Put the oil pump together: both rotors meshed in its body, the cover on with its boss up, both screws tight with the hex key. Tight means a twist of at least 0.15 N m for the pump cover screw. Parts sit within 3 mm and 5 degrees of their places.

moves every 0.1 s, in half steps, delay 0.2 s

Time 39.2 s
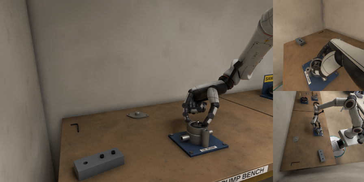C515 R557575418468575442412499548031t522530675i521603677m509562600r486558588l469556580e591478355

Rt498488501i500496500r500500503l501500502
Ri500497500m500500502r500500503l501500502
Rt498488501r500499502l501500502
Rr500499502
Rt497487502l500499501
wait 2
Rt497486501
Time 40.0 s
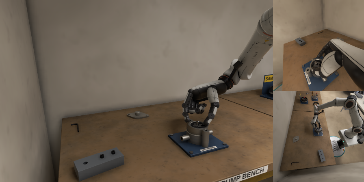C515 R557574418468575443412499548031t522529676i521600678m509562605r486557594l470555584e591478355

hold
Rt497485501
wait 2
Rt497484500
R505504494
Rt497492500
Rt501510500
Rt502515500
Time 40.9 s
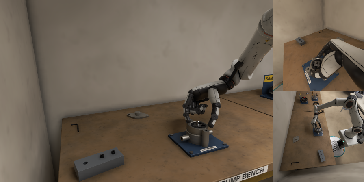C515 R558575417468575443412499548046t519514677i521600678m509562605r486557594l469555585e591478355

Rt502514499
Rt501510499
Rt500508499
Rt500508499
Rt500509499
Rt500509499
Rt500510499
Rt500510499
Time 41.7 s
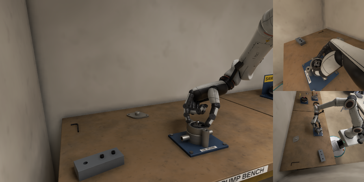C515 R558575417468575442412499548031t522528677i521600678m509562605r486557594l469555585e592478355

Rt500511499
Rt500511499
R496498500502500501500t500512498
R496490500
R496476500t499513498
R496458500
R496448498t500505499
R499452497t500496501
R501462498t500494501
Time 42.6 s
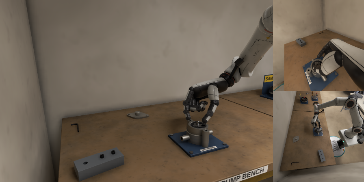C515 R557569418468576443412499548019t521540676i521600678m509562605r486557594l469555585e591474352

R501476498
R499488497t501497500
R499494497
Rt500499500
hold
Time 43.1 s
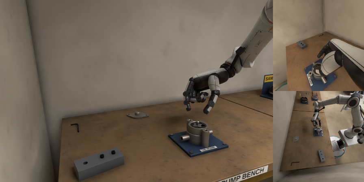C515 R557562418468576443412499548025t521534676i521600678m509562605r486557594l469555585e590473351

hold
Rt500499501i500502501m500500502
Rt500489502i501511502m499499514
Rt500473502i504529502m498518547
Rt500459499i509539499m497558566
Rt501468498m500576553
Rt500478496i507514498m502558521
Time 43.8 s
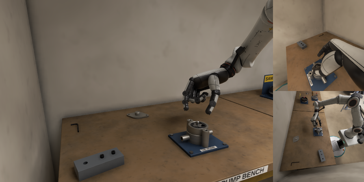C515 R557562418468576443412499548060t521514679i524623681m507569641r486557594l469555585e590473351

Ri504508498m503530501
Rm502516499
hold
hold
hold
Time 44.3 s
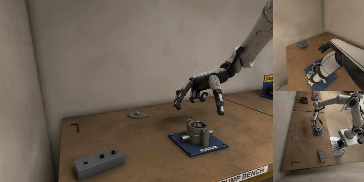C515 R557562418468575443412499548136t521484675i533648677m509647678r486557594l469555585e590473351

R499478497
R497460501501500498500t500508502i500494501m500497500
R483466520506504497500t500514502i500488501m500492500
R464488542513510493500t500516501i500486501m500488500
R450506562516516490500t500511500i500488500m500488500
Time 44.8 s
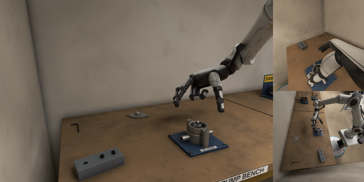C515 R557557419468576444412499548136t521489676i533644678m509647678r486557594l469555585e589471349

R445516571518518487500t500510500i500489500m500488500
R441524575521520486500t500512500i500489500m500488500
R441524575523520487500t500513500i500489500m500488500
R442526573522520484500t500510500i500489500m500488500
R441528575522520484500t500509500i500489500m500488500
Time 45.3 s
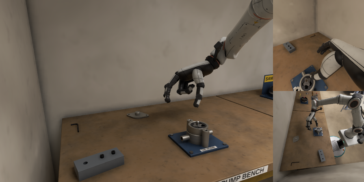C515 R542561438470587460420500560093t521510677i533623678m509627678r486557594l469555585e582472351

R438526576522520484500t500509500i500488500m500488500
R438526576523520482500t500509500i500488500m500488500
R437526578521520482500t500509500i500494500m500488500
R439524579521520482500t500509500i500494500m500495500
R436524580521520482500t500503500m500495500
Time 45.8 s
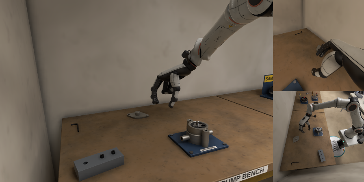C515 R526570460479596479431501573059t521525677i533604678m509607678r486557594l469555585e572477356

R437520578519520481500t500503500
R439516574518518482500t500504499i500498499m500497499r500500499
R444512568517516484500t500502500i501500500m500499500r499500500
R458508550514512487500
R472504533509508491500i500501500r500500501
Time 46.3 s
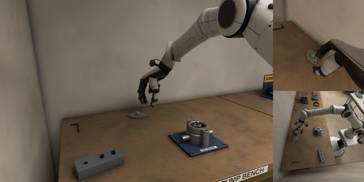C515 R510576481494600494445502583045t521533676i533599678m509600677r486557593l469555584e559490363

R486500518507506495500
R494500508
R498498504
hold
hold
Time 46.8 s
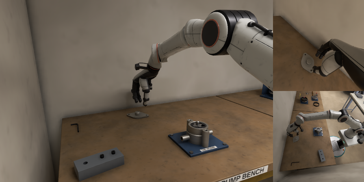C515 R505577488500600499450501587046t521533677i534600678m509600678r486557594l469555585e555495365

hold
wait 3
R503498499
hold
hold
hold
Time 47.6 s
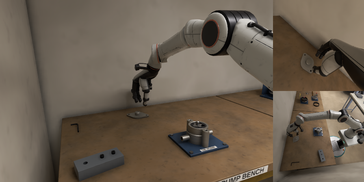C515 R505577489500600500450500587046t521533677i534600678m509600678r486557594l469555585e555495365

R488512492
R475530487
R472542485
R477542488
R488540494
R497536496
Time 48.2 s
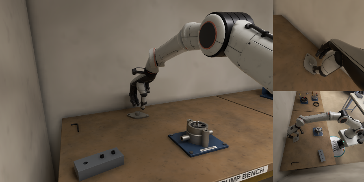C515 R500584487500600500450500587046t521533677i534600678m509600678r486557594l469555585e552497365

R501518498
R501504498
hold
Rt500504500i500498500m500497500
Rt500506500i500496500m500495500
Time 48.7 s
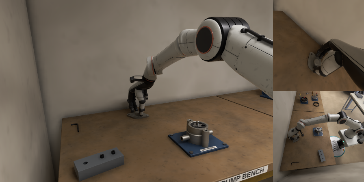C515 R499591486500600500450500587046t521533677i534600678m509600678r486557594l469555585e552499365

Rt500506500m500495500
Rt500505500i500496500m500495500
Rt500505500i500496500m500495500
Rt500501500i500496500m500495500
Ri500496500m500495500
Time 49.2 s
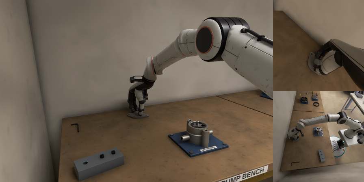C515 R499591486500600500450500587032t521540677i534594678m509592678r486557594l469555585e552499365

Ri500496500m500495500
Rt500499500i500496500m500495500
Ri500496500m500495500
Ri500496501m499500500
Ri500496500
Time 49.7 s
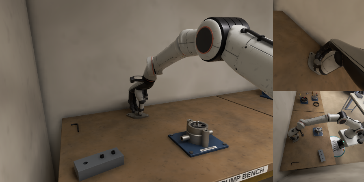C515 R499591486500600500450500587026t521540677i534588678m509585678r486557594l469555585e552499365

Ri500495500m500501500
Rt500505499i500497499m500498499
Rt501511497i499495498m500495498r500500497l501501497
Rt501513497i499495498m500494498r500500496l501501496
Rt501513497i499494498r500500496
Rt501514497i499493498m500494498r500500496l501501496
